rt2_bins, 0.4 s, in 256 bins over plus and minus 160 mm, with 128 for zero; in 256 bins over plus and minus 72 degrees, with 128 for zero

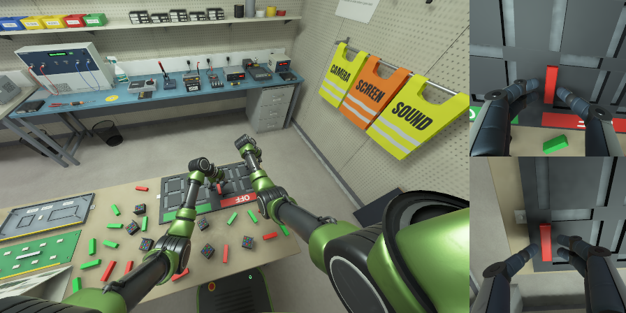R 674 -235 828, 0 2 -100, -11 99 2, 28, tips 0 -23 145, 12 22 147, -12 22 147. L 568 -6 827, 0 0 -100, 7 -100 0, 27, tips 0 23 145, 12 -21 146, -12 -21 146. Base. Camera 112 -16 1626, 63 -12 -76, -19 -98 0

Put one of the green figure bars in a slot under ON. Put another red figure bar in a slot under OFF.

0 73 179 150 128 127 152 194 128 128 128 128 128 128 128 127 127 126 193 149 128 128 136 195 128 128 128 128 128 128 128 128 128 128 128 128
